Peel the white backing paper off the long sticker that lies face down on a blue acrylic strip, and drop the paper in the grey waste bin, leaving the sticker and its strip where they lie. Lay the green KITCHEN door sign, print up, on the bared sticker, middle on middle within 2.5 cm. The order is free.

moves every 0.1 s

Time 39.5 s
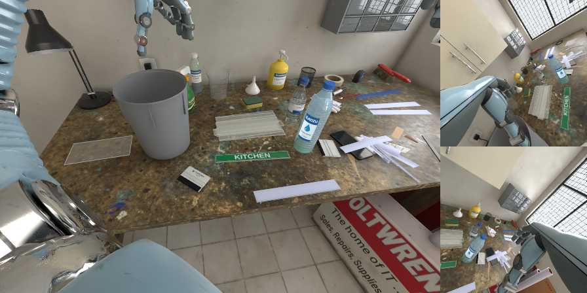C545 R576511329500600500559500581108t516523626i525655627m507655627r489656622l472656603e600497246 L472532364500600500441500419108t516477626i525345627m507345627r489344622l472344603e406542310 E536545

hold
Lt507496502i500496499m500499500
Lt536473500i501482492m500487499r500495499l500499499
Lt559442483i502468480m499463490r498480493l496495495
Lt553418456i503462468m498455482r495467484l491490489
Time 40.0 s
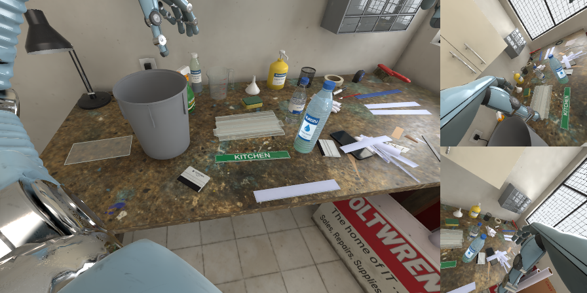C545 R576511329500600500559500581108t516523626i525655627m507655627r489656622l472656603e600497246 L472532364500600500441500419103t567438620i527319614m506318623r488330618l470343602e406542310 E536545

Lt513414439i503471469m498456468r493463476l486483479
R500500499 Lt485439451i502484480m499475476r494472475l487483477
Lt477469475m500491488r497489487l492492489
L500500499t488491494i501500501m500501501r499496493l497498496
Lt493501507i502510515m500537532r500513514l499503503
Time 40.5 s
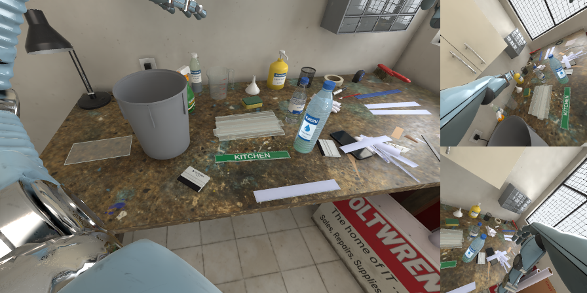C545 R576511328500600500559500581108t516523626i525655627m507655627r489656622l472656603e600497246 L472532364500600500441500419054t563363563i529297590m505288599r481298593l457329585e406542310 E536545

Lt490507515i503518523m500608536r504572540l504531525
Lt482513519i502531532m501642484r509630512l515586522
Lt478514515i501525523m501606440r509623454l521607480
Lt483509506m501542441r506567433l514575446
Lt492505503i500507506r501515457
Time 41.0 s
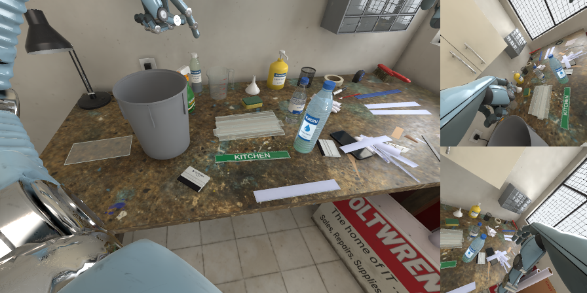C545 R576511328500600500559500581108t516523626i525655627m507655627r489656622l472656603e600497246 L472532364500600499441499419000t537378584i532330625m506437574r491442570l478442568e406542310 E536545

Lt496504502m500499494
Lt498502502m500500497l501500495
Rt507504501i500504499m500501500 Lt498502501i500501500r500500498l501500498
Rt536527500i501518492m500513499r500505499 Ll501500498
Rt559558483i502532480m499537490r498520493l496505495 Lm500500499
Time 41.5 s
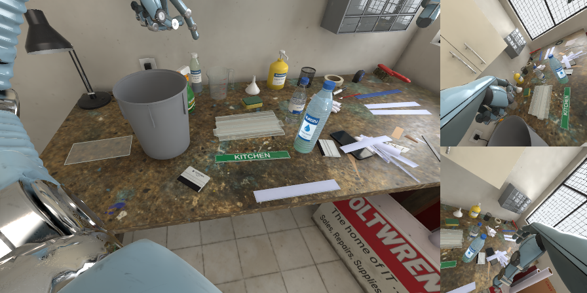C545 R576511328500600500559500581108t540538628i526668623m507664627r489659622l472656603e600497246 L472532364500600500441500419000t534381586i532333627m506438569r491442563l479442557e406542310 E536545

Rt553582457i503538468m498545482r495533484l491510489
Rt514586439i503529469m498544468r493537476l486517478
Rt484562450i502516480m499525476r494528475l487516477
Rt477531475m500509488r497511487l492508489
Rt485510494i501500501m500499501r499504493l497503496
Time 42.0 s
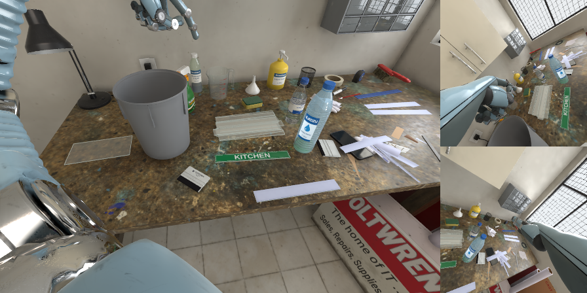C545 R576511328500600500559500581055t564637562i529704588m505714596r481702593l457672585e600497246 L472532364500600500441500419000t534381586i532333627m506437569r491442563l479442557e406542310 E536545

Rt493499507i502490515m500463532r500490512l499499501
Rt491492516i503482523m500392536r504432540l504469525
Rt484486519i502471531m501358484r508372515l515414523
Rt478485515i501475523m501394440r509375458l521393480
Rt483491506m501458441r504429432l513425448
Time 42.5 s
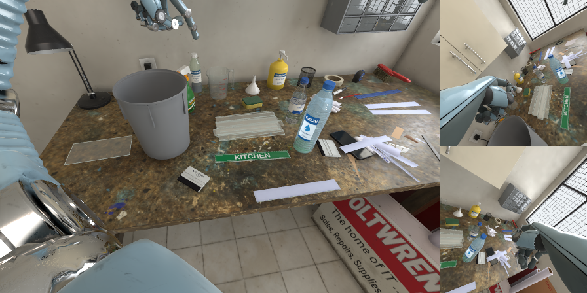C545 R576511328500600500559500581000t541623583i532672623m506564584r490563591l473567592e600497246 L472532364500600500441500419000t534381586i532333627m506437569r491442563l479442557e406542310 E536545

Rt491495503i500491506l509473455
Rt497497503i500496503m500500492l504497483
Rt498498502l501500496
R501508498500497500500t498499501m500500498r500500498l501500497 L507509498497498497500
R502521495500492500500 L519523495493494492500
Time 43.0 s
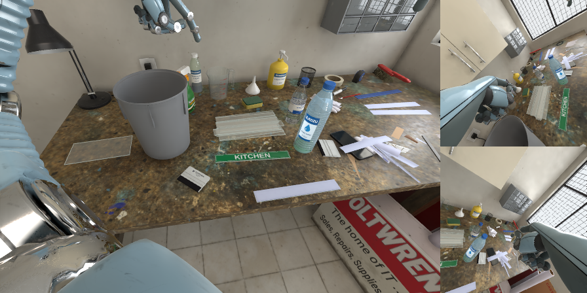C545 R577514328500600500556500583000t534619586i532667627m506563569r491558563l479557560e601498245 L474535363503600496443499418000t534381586i532333627m506437569r491442563l479442557e406543310 E536545

R504530493500489500500l501500497 L526533493491492489500
R505531493500489500500 L528535492490491489500
R503531493500489501500l501500498 L527534493489491488500
R502531493500488501500l500501498 L525534493490492488500
R502531494500488500500 L525534493490492488500
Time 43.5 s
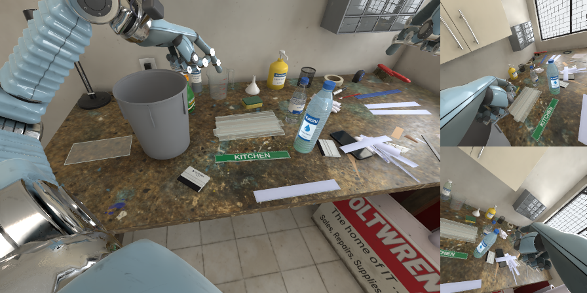C545 R578531324500600500536500593000t534619586i532667627m506563569r491558562l479558557e611510236 L490554359526594480457493410000t534381586i532333627m506437569r491442563l479442557e407555309 E536545

R502531493500489500500 L525533492490491488500
R501531494500489501500 L524532492490491488500
R501530494499489501500 L523531493490492488500
R501530494499488500500 L523530494489492489500
R500531495500488500500 L522529493489491489500
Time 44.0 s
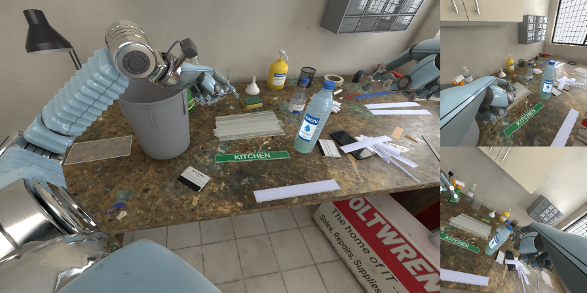C545 R579548321500600500515500599000t534619586i532667627m506563569r491558562l478558557e618522227 L504571355550581468469482406000t534381586i532333627m506437569r491442563l479442557e411568307 E536545

R500531495500489500500 L521527493490491488500
R498531495500489500500 L520526493490491488500
R498530495500489501500 L518525494490491489500
R497530496500489501500 L517524494490491489500
R496530497500488500500 L517522493490492489500
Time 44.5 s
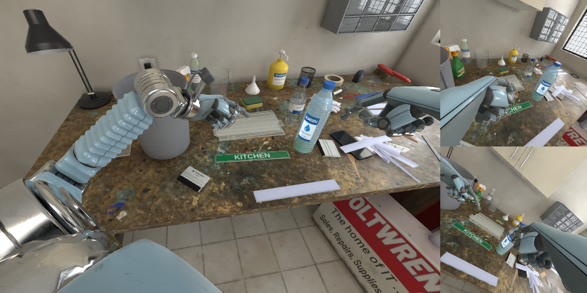C545 R577565319500600500494500600000t534619586i532667627m506563569r491558562l478558557e620533219 L516584351572561465480470407000t534381586i532333627m506437569r491442563l479442557e417584302 E536545

R495530497500488500500 L516520491490492488500
R494531497500489500500 L514519490490491488500
R492532497500489500500 L512519489490491489500
R491532498500489500500 L511519488490491489500
R490532499500489501500 L510518486490491489500
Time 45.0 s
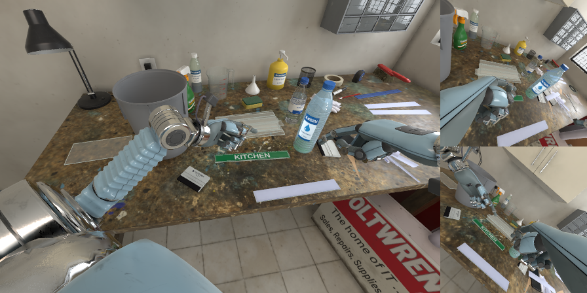C545 R574581318501600500474500597000t534619586i532667627m506563569r491558562l478558557e621542217 L523593346586539468487457411000t534381586i532333627m506437569r491442563l479442557e424599290 E536545

R489532500500489501500 L508517483490491489500
R489531499500489500500 L507517479489492489500
R489528499501490500500 L505515479490492489500
R489523500501492500500e500495505 L503513480492493491500
R489521500500493500500e502461513 L501512481494494493500
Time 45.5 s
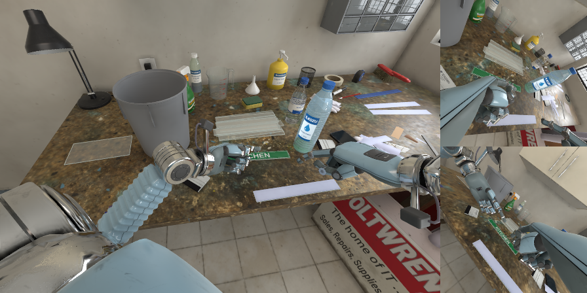C545 R567598318500600500455500589000t534619586i532667627m506563569r491558562l478558557e620548219 L527601335597514479490443418000t534381586i532333627m506437569r491442563l479442557e430609270 E536545

R491517501500493500500e500445519 L500511482494495494500
R494514500500495500500 L499509483495496494500
R495513500500496500500e490451526 L500507483495497495500e501500483
R492514499500495501500e480436540 L500507483495497495500e502501473
R495512501500496500500e469434547 L498509484496496495500e505499466
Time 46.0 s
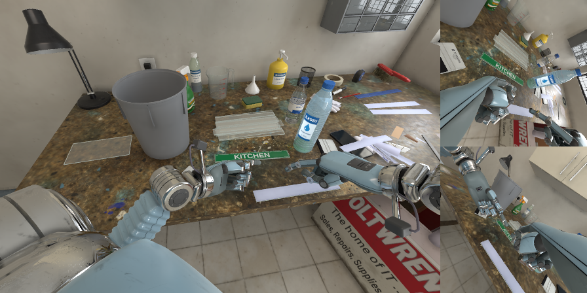C545 R562606319499600501446499584000t534619586i532667627m506563569r491558562l478558557e615521232 L527605326599502486490436423000t534381586i532333627m506437569r491442563l479442557e431611254 E536545

R496517499499495499500e474465538 L498512475494495493500
R493524498499492499500e485497527 L497516464491493490500e493486446
R489529497499490499500e492516522 L498520457490492489500e483477446
R486530498500490499500e495522519 L499523457490492489500e483473450
R484530499500491500500e497527515 L501528462490492489500e490476459
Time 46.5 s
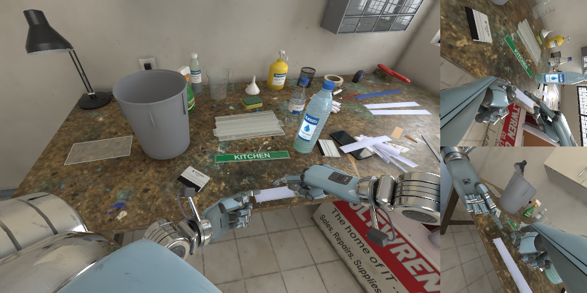C545 R557620318500600500433500574000t534619586i532667627m506563569r491558562l478558557e607517248 L526615307598482501488427433000t534381586i532333627m506437569r491442563l479442557e428602226 E536545

R485530499500492500500e499530511 L505531468490492489500e499483467
R487527499500494500500 L510532478493494492500e506493481
R490523499501495500500 L512531488e509502496
R491517499501496500500 L511526496499500499500e508506504
R493512499500497500500 L509520499
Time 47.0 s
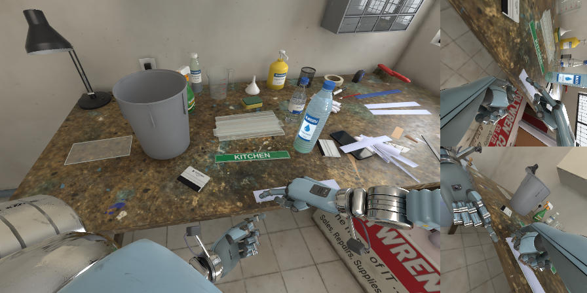C545 R551633317500600500425500567000t534619586i532667627m506563569r491558562l478558557e605530253 L532630299596473510485423438000t534381586i532333627m506437569r491442563l479442557e430599217 E536545

R497506500 L506512500
R499503499
L500500500
hold
hold
R506499507500504500500
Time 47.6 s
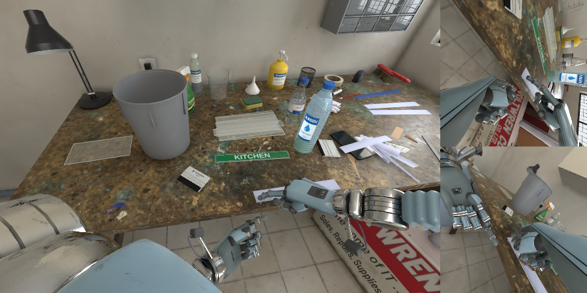C545 R550634317500600500425500566000t534619586i532667627m506563569r491558562l478558557e605531254 L533632299596473510485423438000t534381586i532333627m506437569r491442563l479442557e432600218 E536545

R514499516500509500500
R521503519500511500500
R524508516500511500500
R519508510501508500500
R513506505501504500500
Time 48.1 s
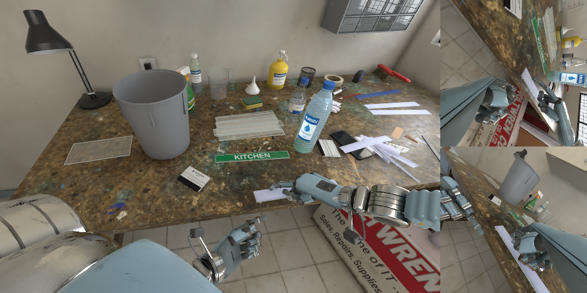C545 R560636325500600500437500578000t534619586i532667627m506563569r491558562l478558557e606536252 L533632299596473510485423438000t534381586i532333627m506437569r491442563l479442557e432600218 E536545

R507504502500502499500
R502503501
R500502500
R500502500
hold
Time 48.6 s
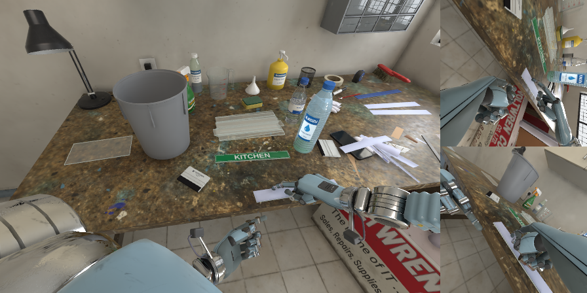C545 R562638326500600500439500579000t534619586i532667627m506563569r491558562l478558557e606537252 L533632299596473510485423438000t534381586i532333627m506437569r491442563l479442557e432600219 E536545

hold
R501501497500498500500
R503500495500496500500
R504500494500494500500
R505500494500493500500
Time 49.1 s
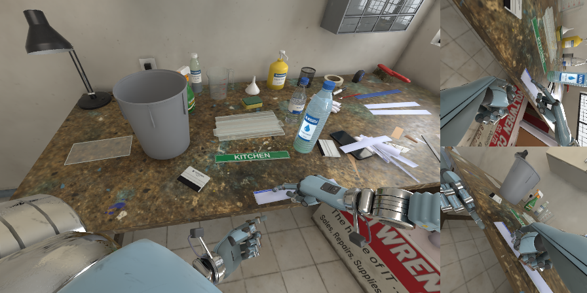C545 R563638324500600500435499576000t534619586i532667627m506563569r491558562l478558557e605535254 L533632299596473510485423438000t534381586i532333627m506437569r491442563l479442557e432600219 E536545

R506500493500492500500
R506500493499492500500
R505500494499493499500
R504500495499495499500
R502500497
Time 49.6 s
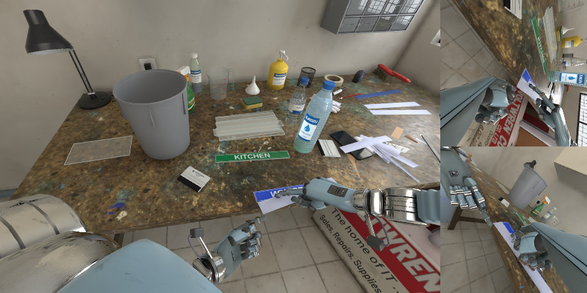C545 R566638321500600500425500567000t534619586i532667627m506563569r491558562l478558557e603532257 L533632299596473510485423438000t534381586i532333627m506437569r491442563l479442557e432600218 E536545

R501500499500499500500
hold
hold
R500499500i500499501 L500501500
R499498500 L501503500
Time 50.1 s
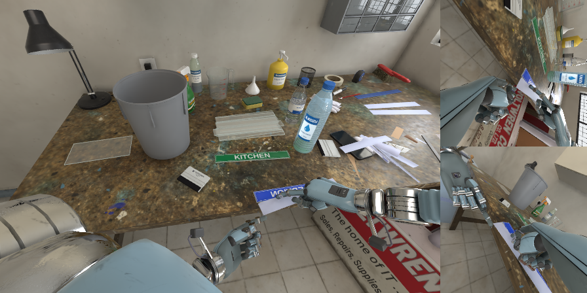C545 R566638320500600500425500566000t534619586i532667627m506563569r491558562l478558557e602532257 L533632299596473510485423438000t534381586i532333627m506437569r491442563l479442557e432600219 E536545

R499496500 L502504502
R498495498 L503505505
R491494491500501500500i500500499 L504503508
R482494483500502500500e515499481 L505500510
R476497478500503500500 L505498510
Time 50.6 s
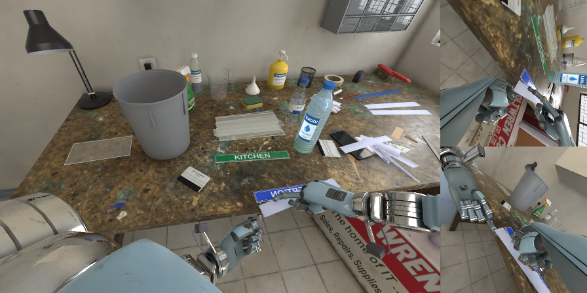C545 R562636317500600500426500567000t534619586i532666627m506563569r491558562l478558557e606530253 L535634302596473510484423438000t534381586i532333627m506437569r491442563l479442557e434603221 E536545

R473502476500504501500 L503498507
R476505480500505501500 L502497504
R483506486500504500500 L500497502
R492504492500502500500
hold
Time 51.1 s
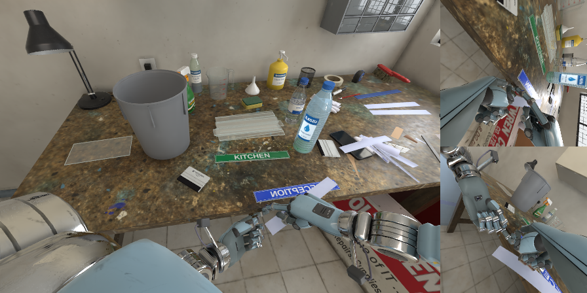C545 R552638308500600500431500572000t534619586i532666627m506563569r491558562l478558557e614542239 L535633305596473510485423438000t534381586i532333627m506437569r491442563l479442557e435604223 E536545

L500500500
hold
hold
hold
hold
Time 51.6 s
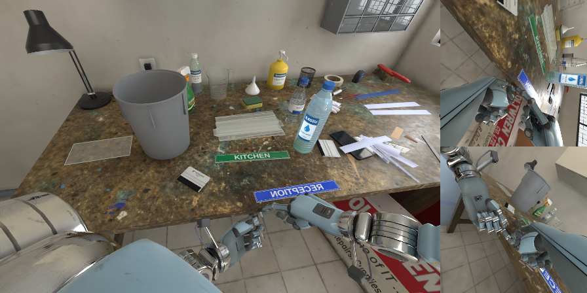C545 R552638308500600500431500572000t534619586i532666627m506563569r491558562l478558557e614542239 L536633304596473510485423438000t534381586i532333627m506437569r491442563l479442557e435604223 E536545

hold
hold
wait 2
E494503
E474511
E442524
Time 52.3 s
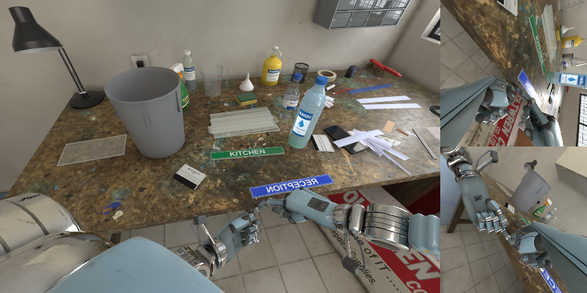C547 R547637311500600500427500568000t534619586i532666627m506563569r491558562l478558557e613542246 L531632307595473515488423438000t534381586i532333627m506437569r491442563l479442557e435604219 E533546

E409538
E382550
E367557
E365557
E377552
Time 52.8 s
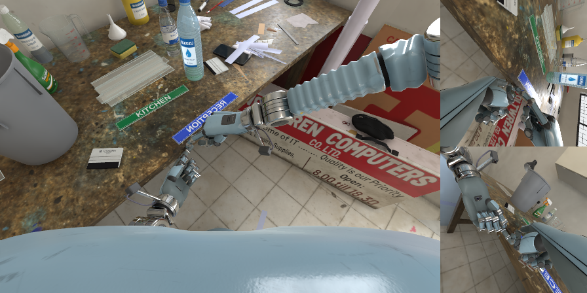C562 R488632326500600500401500510000t534619586i532666627m506563569r491558562l478558557e580536314 L478627313567473570528423443000t534381586i532333627m506437569r491442563l479442557e454598185 E496562

E403541
E438526
hold
hold
hold
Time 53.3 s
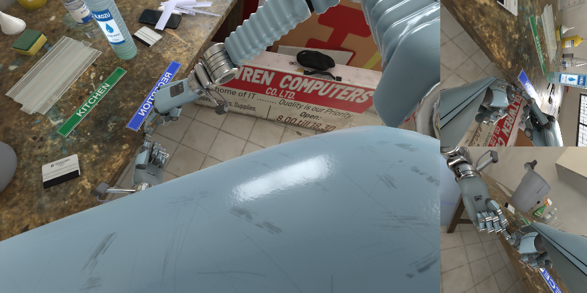C569 R463630321500600500402500482000t534619586i532666627m506563569r491558562l478558557e554534334 L457625305545473585543423453000t534381586i532333627m506437569r491442563l479442557e469596176 E480569

hold
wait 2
R520493497500504500500 L501499495
R541487495500508500500 L502499491
R552489496500510499500 L504499488
R551496499499512497500 L502499489
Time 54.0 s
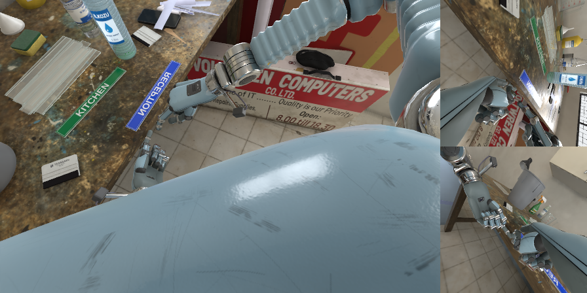C569 R477626320501600500400501492000t534619586i532666627m506563569r491558562l478558557e573536329 L457625302545473585543423453000t534381586i532333627m506437569r491442563l479442557e468594173 E480569

R548505502499513496500 L499500490500502500500
R547512505499513495500 L498500491500503500500
R546518508499513495500 L498500490500503500500
R544522510499512496500 L498500490500504500500
R542526511500512496500 L498500491500504500500
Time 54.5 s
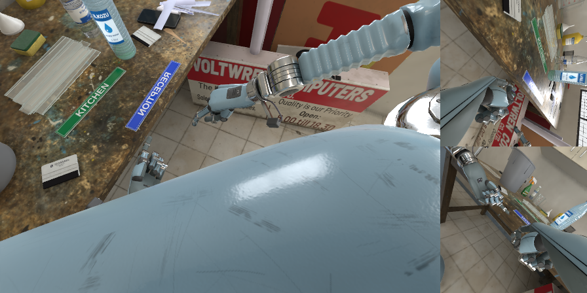C569 R503633323508600497402509516000t534619586i532666627m506563569r491558562l478558557e596539314 L457625296549474583541423451000t534381586i532333627m506437569r491442563l479442557e461591168 E480569

R540528512500511496500 L497499491500503500500
R539531513499511496500 L497499491500503500500
R537531513499511497500 L496500491500504500500
R532527512500509497500 L496501492500504500500
R526522510500508497500 L497500493
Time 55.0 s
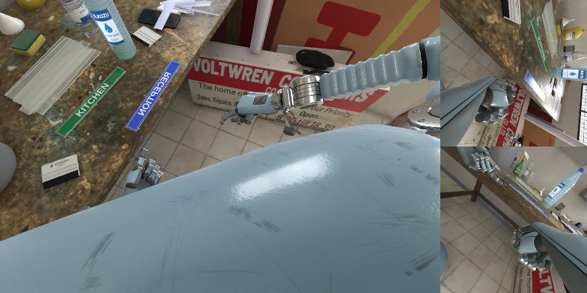C569 R524649329514599493408515535000t534619586i532666627m506563569r491558562l478558557e604546305 L455625291555474579537422449000t534381586i532333627m506437569r491442563l479442557e449587164 E480569

R518517507500506498500 L499500495500502500500
R513512505501504498500 L499500497
R507506502 L499500498
hold
R499500500500500500500
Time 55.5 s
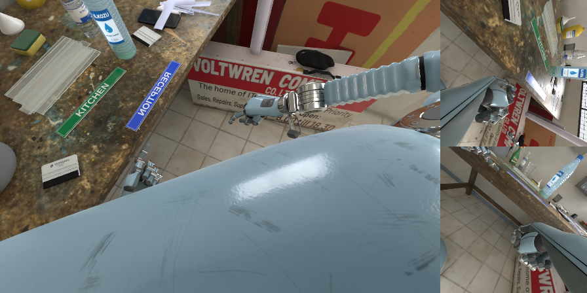C569 R530654332516598493411517541000t534619586i532666627m506563569r491558562l478558557e605549302 L455625290556474578536422448000t534381586i532333627m506437569r491442563l479442557e446586163 E480569

hold
hold
R499499500499501501500
R496499499497503502500 L500500500
R492499499495507504500
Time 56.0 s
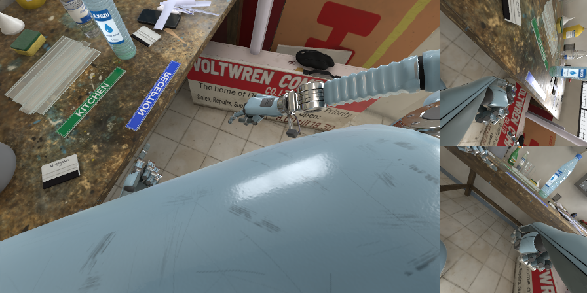C569 R529654332515599491411517542000t534619586i532666627m506563569r491558562l478558557e605549302 L455625290556474578536422448000t534381586i532333627m506437569r491442563l479442557e446586163 E480569

R487499498492510507500
R483498497488514509500
R480497497485517511500
R476496498482521514500
R473494499478524516500
